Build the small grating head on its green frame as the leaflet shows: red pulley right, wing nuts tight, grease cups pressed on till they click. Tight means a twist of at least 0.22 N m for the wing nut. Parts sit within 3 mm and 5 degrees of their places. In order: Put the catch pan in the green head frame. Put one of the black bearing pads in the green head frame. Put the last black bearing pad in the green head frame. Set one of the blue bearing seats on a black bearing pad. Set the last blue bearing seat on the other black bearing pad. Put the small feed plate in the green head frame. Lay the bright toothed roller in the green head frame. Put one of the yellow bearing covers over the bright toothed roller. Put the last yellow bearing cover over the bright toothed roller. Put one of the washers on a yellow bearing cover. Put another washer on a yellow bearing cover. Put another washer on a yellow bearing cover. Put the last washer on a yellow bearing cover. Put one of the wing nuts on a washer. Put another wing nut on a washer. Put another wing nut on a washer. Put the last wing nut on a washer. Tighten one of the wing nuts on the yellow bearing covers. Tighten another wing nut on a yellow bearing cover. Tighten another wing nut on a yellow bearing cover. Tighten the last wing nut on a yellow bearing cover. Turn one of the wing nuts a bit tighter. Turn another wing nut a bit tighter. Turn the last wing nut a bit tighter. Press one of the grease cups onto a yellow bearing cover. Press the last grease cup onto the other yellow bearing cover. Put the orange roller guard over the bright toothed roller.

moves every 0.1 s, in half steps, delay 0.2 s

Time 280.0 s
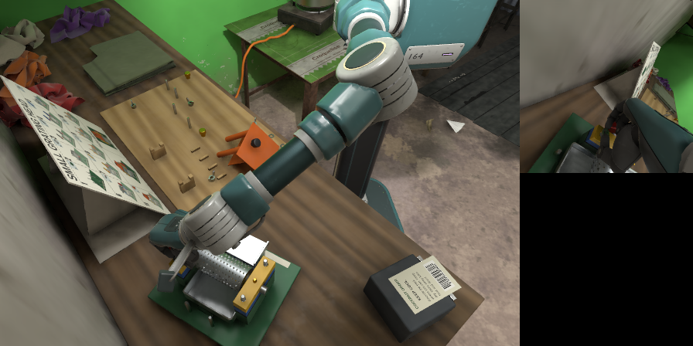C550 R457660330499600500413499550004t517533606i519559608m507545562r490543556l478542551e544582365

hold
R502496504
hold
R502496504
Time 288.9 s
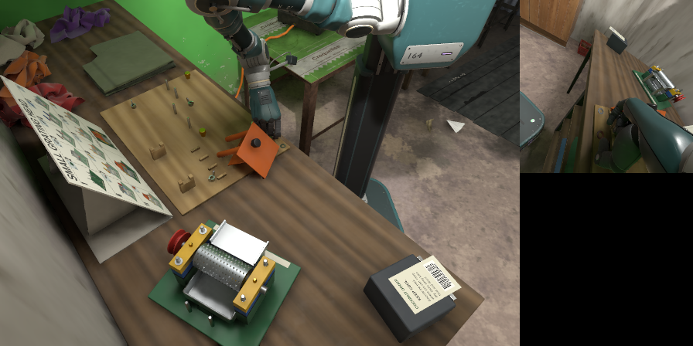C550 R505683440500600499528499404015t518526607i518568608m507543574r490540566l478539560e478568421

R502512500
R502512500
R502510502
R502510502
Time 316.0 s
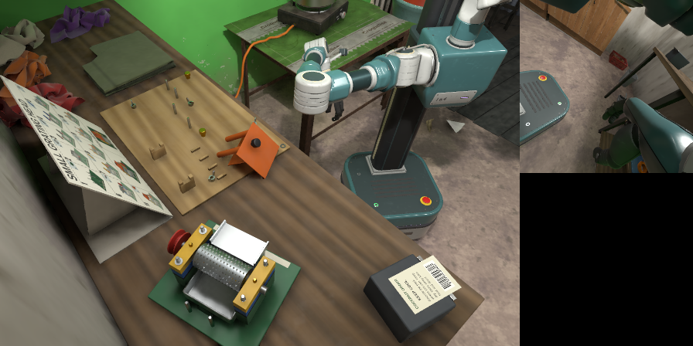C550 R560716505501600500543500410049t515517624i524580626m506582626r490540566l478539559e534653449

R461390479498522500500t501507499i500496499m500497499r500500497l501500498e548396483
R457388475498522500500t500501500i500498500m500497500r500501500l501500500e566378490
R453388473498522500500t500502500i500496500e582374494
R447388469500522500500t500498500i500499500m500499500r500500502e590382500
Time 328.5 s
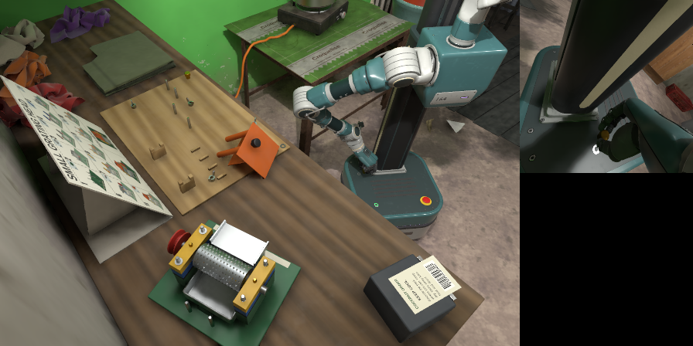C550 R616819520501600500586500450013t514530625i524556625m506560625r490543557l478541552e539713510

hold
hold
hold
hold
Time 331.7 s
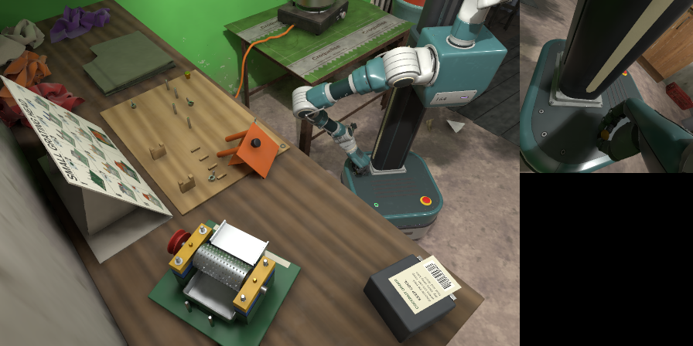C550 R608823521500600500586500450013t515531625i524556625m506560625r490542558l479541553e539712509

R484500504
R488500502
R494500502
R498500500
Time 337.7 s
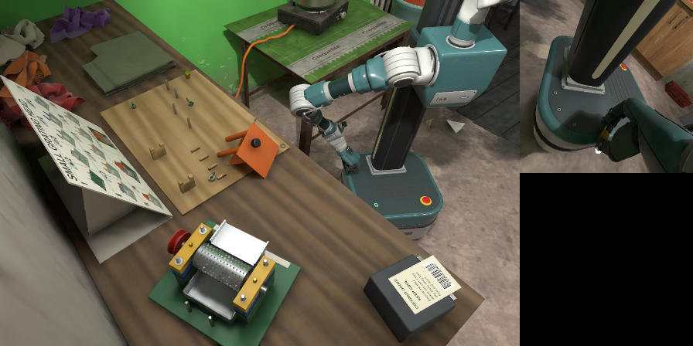C550 R598823525501600500586500450013t515531624i524557625m506560625r490542558l479541553e536709508

R488500504
R488498504
R488498502
R490500502
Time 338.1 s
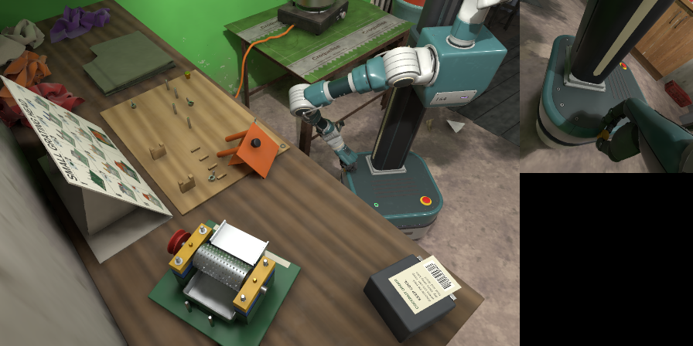C550 R595823526500600500586500450013t515531624i524557625m506560625r490542558l479541553e536708508

R492500502
R492500502
R490500502
R492500502
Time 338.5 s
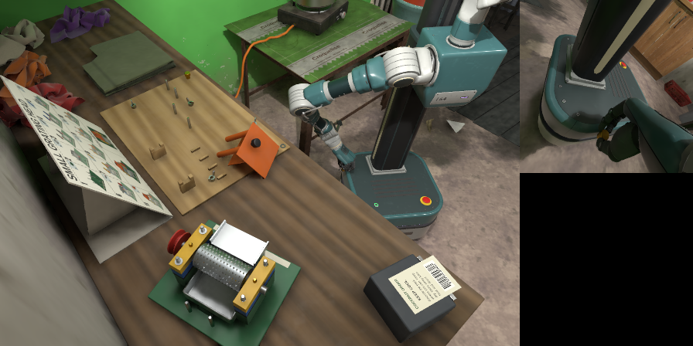C550 R593823527500600500586500450013t515531624i524557625m506560625r490542558l479541553e535707507

R492500502
R492500502
R492498502
R492498502
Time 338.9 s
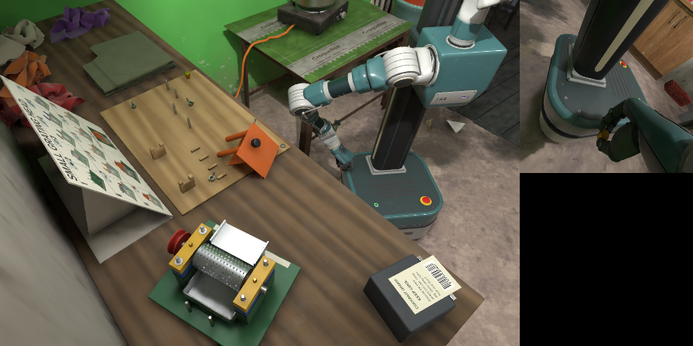C550 R591823527500600500586500450013t515531624i524557625m506560625r490542558l479541553e535707507

hold
hold
hold
hold
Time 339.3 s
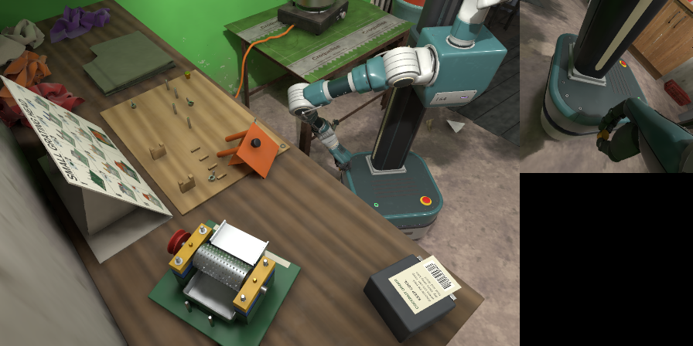C550 R590823528500600500586500450013t515531624i524557625m506560625r490542558l479541553e535707507

hold
hold
hold
hold
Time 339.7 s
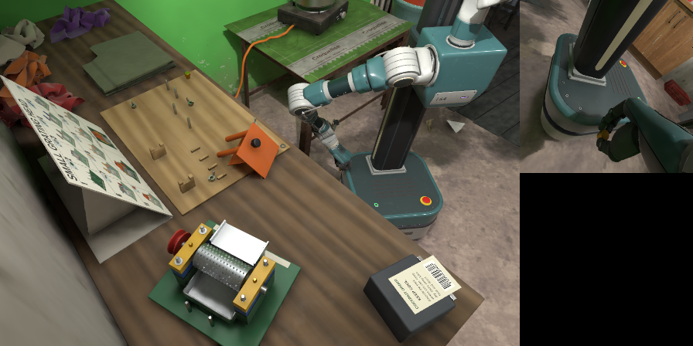C550 R590823528500600500586500450013t515531624i524557625m506560625r490542558l479541553e535707507

hold
hold
hold
hold
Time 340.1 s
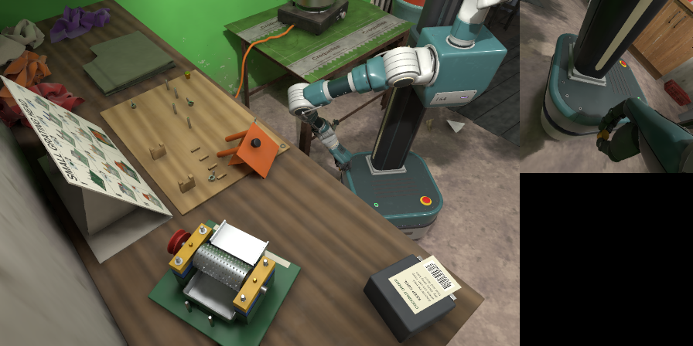C550 R590823528500600500586500450013t515531624i524557625m506560625r490542558l479541553e535707507

hold
R496466492500504500500
R490430484500510500500
R479414471500518502500
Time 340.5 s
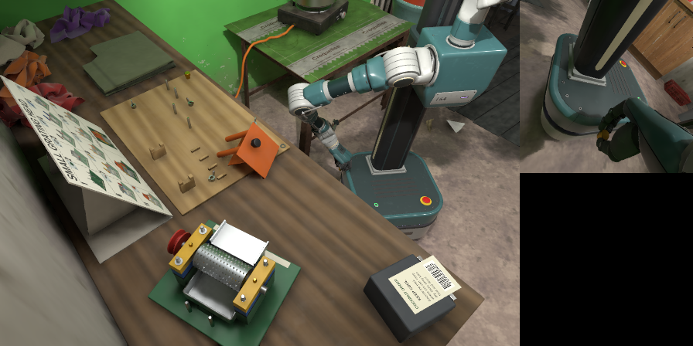C550 R590822527500600500586500449013t515531624i524557625m506560625r490542558l479541553e535707507

R473412457498526500500i499497499m500496498
R463410443498530500500t500507498m500495498
R456410435500532500500t500508498i499496499r500501499l500501499
R450412427500534500500r500501498
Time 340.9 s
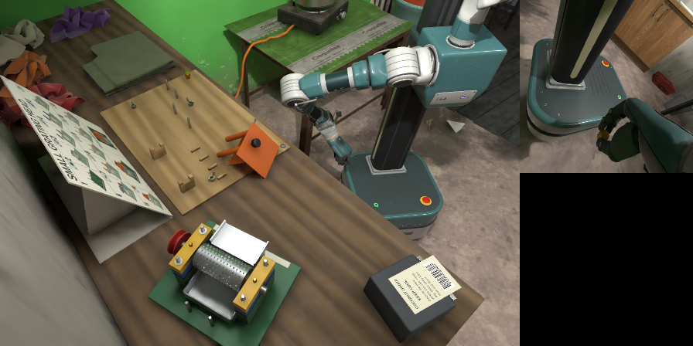C550 R585804520500600500578500437012t515531624i524557625m506560625r490542558l479541553e527693502

R448412423498534500500
R448412421498534500500l500500499
R448412423498534500500
R450412425498534500500
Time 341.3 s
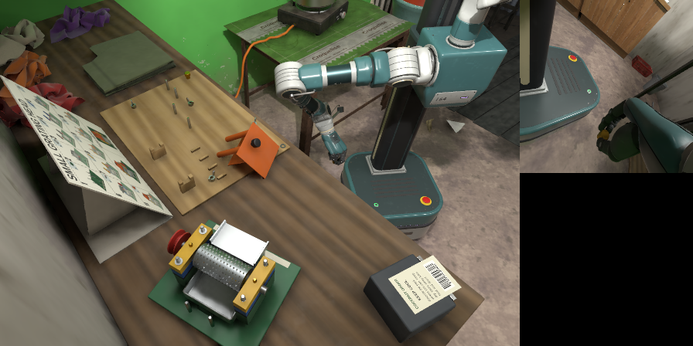C550 R574784505500600500560500420012t515531624i523556625m506560625r490543557l478542552e522674491

R452410431500532500500
R458410441500530500500
R467412451498526500500
R479414465498516500500e535414457
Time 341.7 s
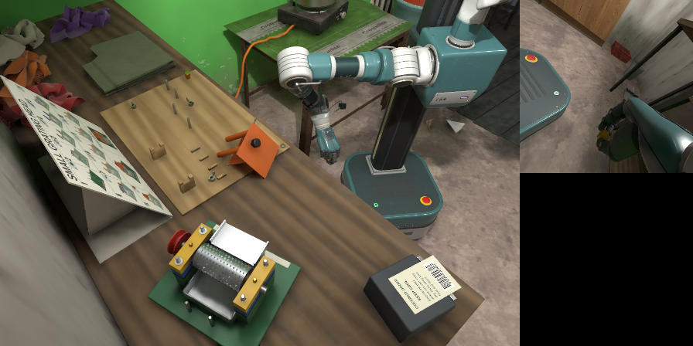C550 R563765489500600500539500408012t515531624i523556625m506560625r490543556l478541551e524653476

R487422478
R494452490
hold
Rt500507498i500497499
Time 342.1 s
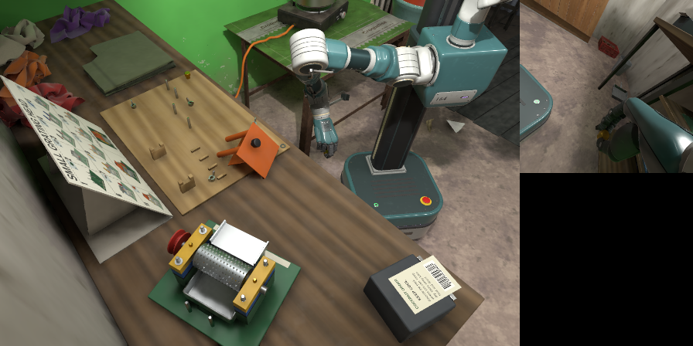C550 R559748483500600499530499405012t515531624i523556625m506560625r490543556l478541551e531634466

Rt500505499i500498499m500496498r500500501l501500501
hold
hold
R498466502r500499501l500500501
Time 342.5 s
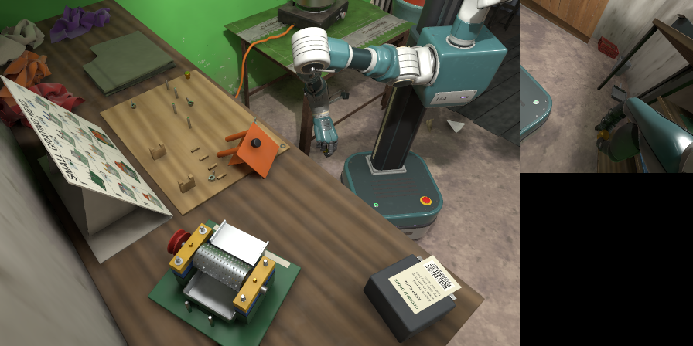C550 R559747483500600499530499405012t515531624i524556625m506560625r490543557l478541551e532632465

R494432504500502500500
R492412504500506502500
R490408504500510500500t500507498
R486404504500512500500t500508498
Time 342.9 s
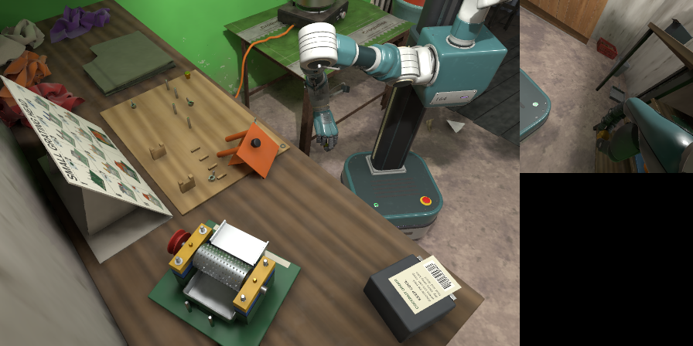C550 R558738483500600499529499404013t515530624i524556625m506559625r490542558l478541553e536627461

R484400502498514500500t500509497i499497499m500496498r500501499l500500499
R482394500498514500500t500509498
R478388501500516500500m500495498r500501498
R474386499500516500500
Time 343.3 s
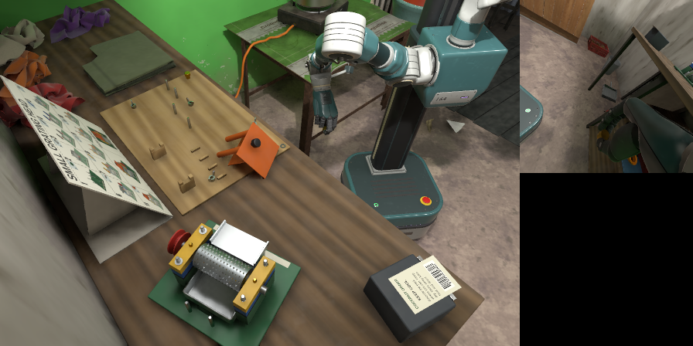C550 R554717484499600499520499402012t515531624i524556625m506560625r490542558l478541552e549615452

R470384497500516498500
R462382493500516498500e578458488
R456382491500518500500e578450506
R450382487500518500500e572450518
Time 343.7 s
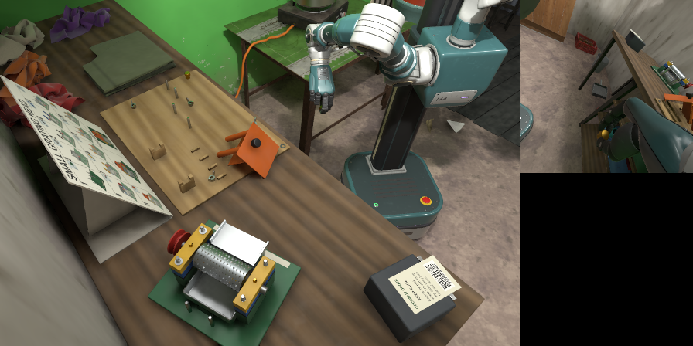C550 R548692483500600499508500400012t515531624i524556625m506560625r490543556l478541552e566607443

R440386482500518500500e563456524
R429392476500518500500e543468525
R421398472500520500500e514488514
R413410466500520500500e494494512
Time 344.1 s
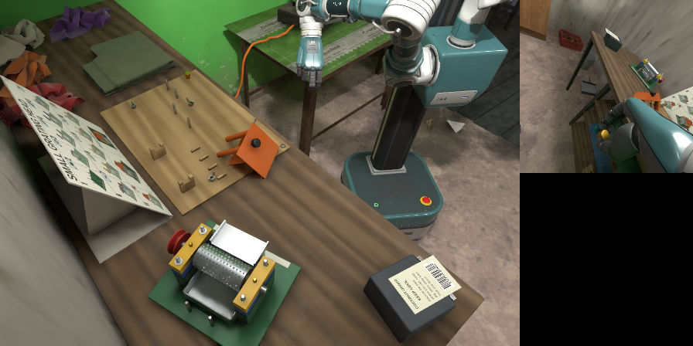C550 R536667480500600500495500400012t515531624i524556625m506560625r490543556l478541552e582596446

R405424460498518500500e485492522
R397438457498518502500e469500521
R391452453500518502500e452514509
R389470447500518502500
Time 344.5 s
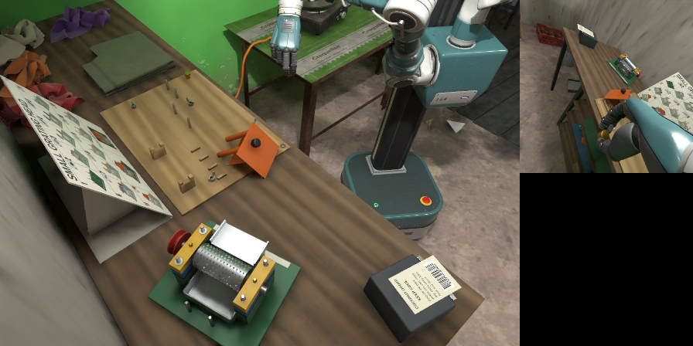C550 R517649472501600500481500402012t515531624i524556625m506560625r490543556l478541552e583594450

R387488447500518502500
R389504447498518502500
R393518449498518502500
R401532451498518502500
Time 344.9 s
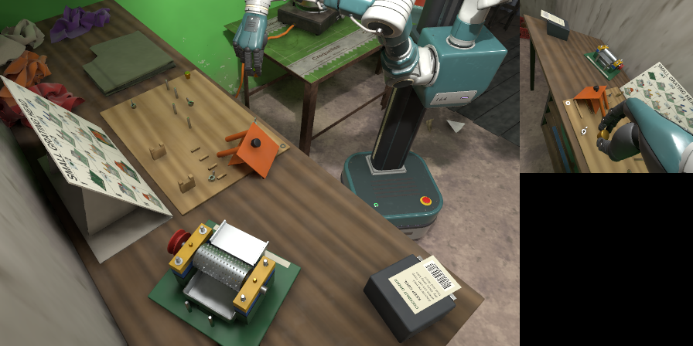C550 R492643460500600501468501405012t515531624i524556625m506560625r490543556l478541552e572598451

R405542454500516502500
R413552458500516502500t501508498l500501499
R423562462498514502500
R435568470498508502500
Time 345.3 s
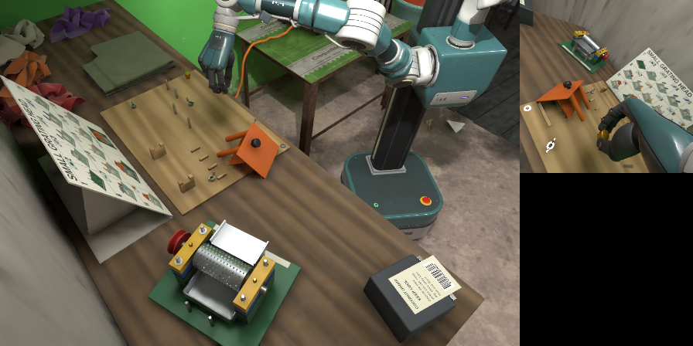C550 R471650449501600500457501410012t515531624i524556625m506560625r490543556l478541551e558607451

R447574477
R464578485
R478578493
R492562498
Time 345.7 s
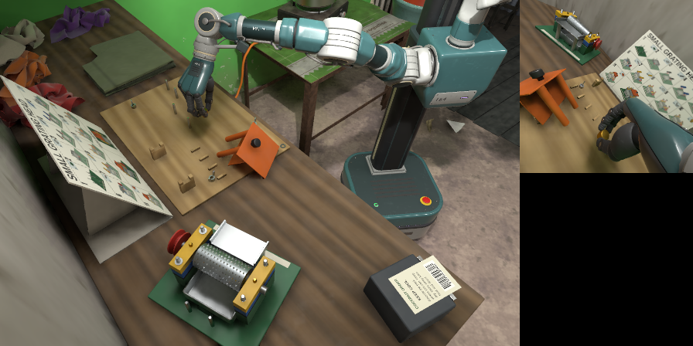C550 R458665442501600500453500412012t515531624i524556625m506560625r490543556l478542551e547617452

R498546502t501507498i499498499m500496498
R502524502t501506498l501499501
Rm500496499r500500501
Rr500499502l501499502
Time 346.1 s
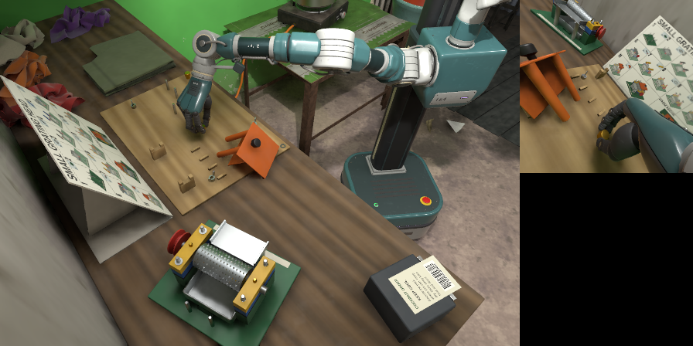C550 R456677441500600500452500412012t515531624i523556625m506560625r490543556l478542551e544623450

Ri500498500
hold
hold
R504498504
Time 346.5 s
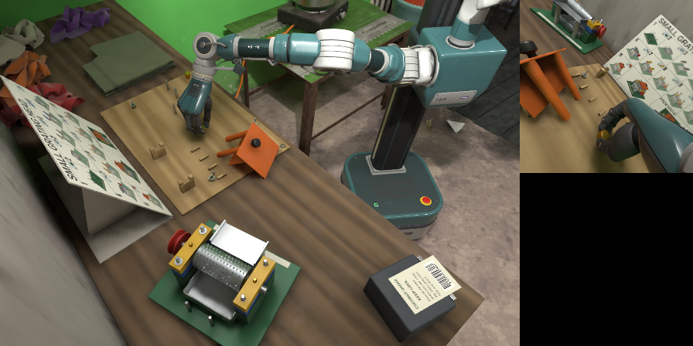C550 R456677441500600499452500412013t516531624i524557625m506560625r490542558l478541553e544623450

hold
R502496504
hold
hold
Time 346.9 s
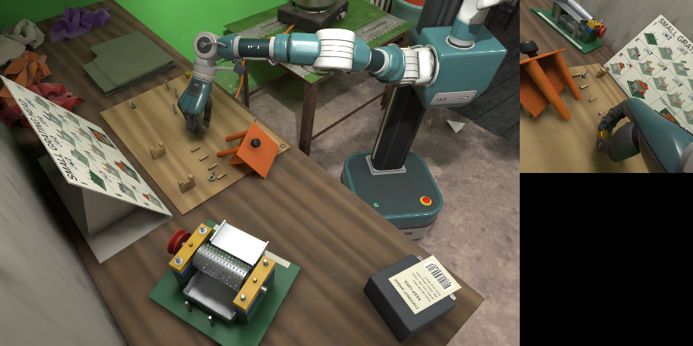C550 R456677441500600499452500412013t516531624i524557626m506560625r490542558l478541553e545623450

hold
R502502502t499505499
R502506502
R500508500
R500508500
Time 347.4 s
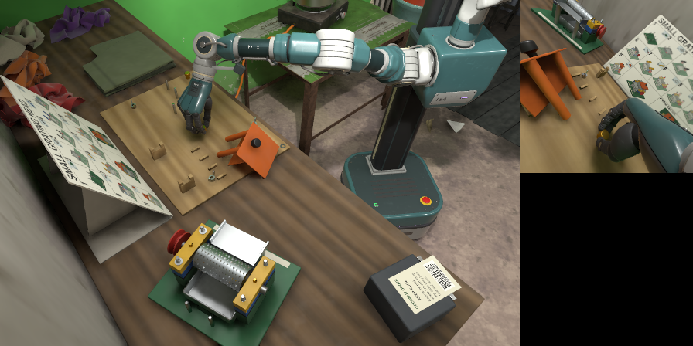C550 R456678442500600500452500412013t516531624i524557626m506560625r490542558l478541553e544623450

R502506502
hold
R502502502
hold
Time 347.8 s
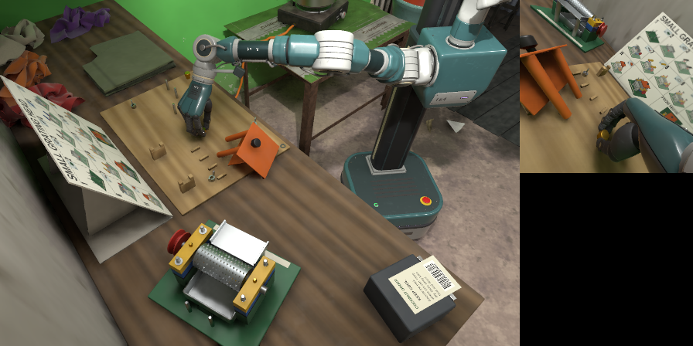C550 R456679441500600500452500412013t515531624i524556626m506560625r490542558l478541553e544624450

R502502502
hold
R502502502
hold
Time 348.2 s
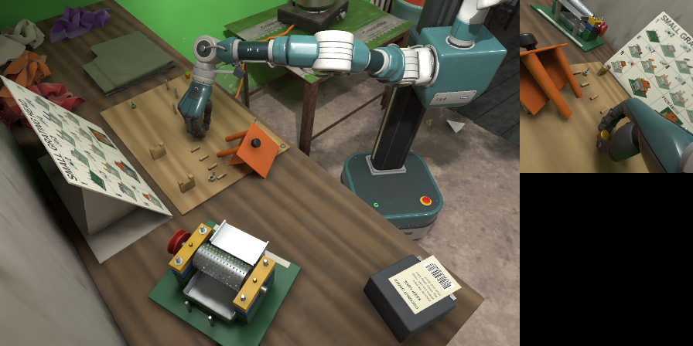C550 R456680441500600499452500412013t515531624i524556626m506560625r490542558l478541553e544624450

R502498502t501507498
hold
hold
hold
hold
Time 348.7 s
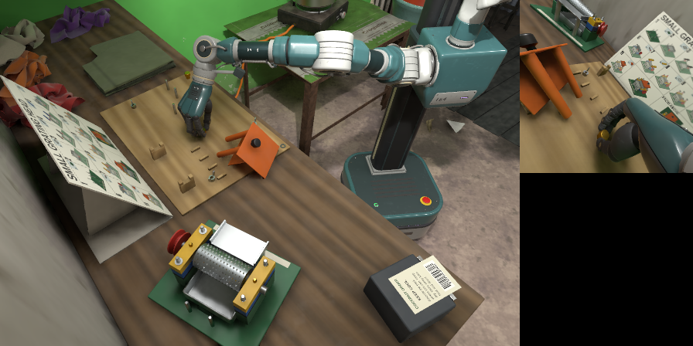C550 R456680441500600500452500412012t515531624i524556626m506560625r490542558l478541553e544624450

hold
Rt500505499
Rt500502500i500499500m500498500
Rt500499500i500501500m500501500
Rt500499500
